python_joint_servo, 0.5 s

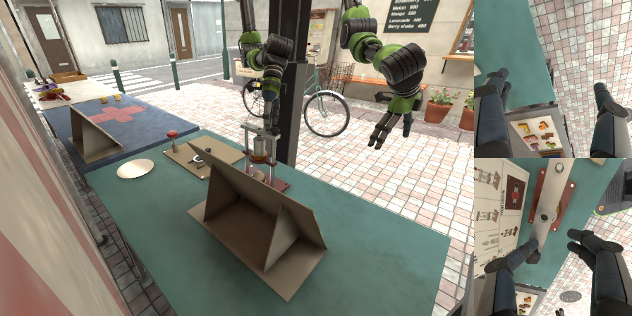R joints -20 22 84 -20 -71 -148, 636 -57 1061, 1 0 -100, -98 18 0, 44, tips 0 -31 145, 12 30 146, -12 30 147. L joints 4 42 46 -35 -107 -64, 659 323 1032, 0 0 -100, -58 82 0, 126, tips 0 75 145, 12 -74 147, -12 -74 147. Torso joints 821. Base. Camera 1359 -35 1358, -84 -17 -52, -17 98 -4
right.servo_j([-0.352, 0.380, 1.466, -0.357, -1.235, -2.590])
right.gripper.move(0.044)
right.move_thumb(0.000, -0.031, 0.145)
right.move_index(0.012, 0.030, 0.146)
right.move_middle(-0.012, 0.030, 0.147)
left.servo_j([0.074, 0.732, 0.798, -0.613, -1.874, -1.115])
left.gripper.move(0.126)
left.move_thumb(0.000, 0.075, 0.145)
left.move_index(0.012, -0.074, 0.147)
left.move_middle(-0.012, -0.074, 0.147)
torso.move(0.821)
base.move(0.000, 0.000, 0.000)

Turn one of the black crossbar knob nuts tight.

right.servo_j([-0.408, 0.486, 1.297, -0.382, -1.185, -2.538])
right.gripper.move(0.046)
right.move_thumb(0.000, -0.033, 0.146)
left.servo_j([0.073, 0.741, 0.779, -0.612, -1.868, -1.109])
base.move(0.000, 0.000, 0.001)
